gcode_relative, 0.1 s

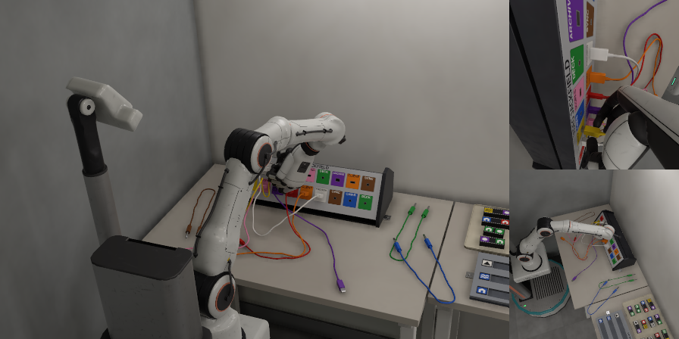R 710 67 133, 43 84 -33, -56 -3 -83, 10, tips 24 44 155, 25 88 156, 9 62 102, -14 58 91, -30 55 82. Base. Camera -968 -631 1178, 79 36 -50, 38 -92 -7

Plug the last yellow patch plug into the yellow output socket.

G91 G1 X-5.3 Y1.1 Z2.6 A0.8 B-1.0 C-0.4 S15.2
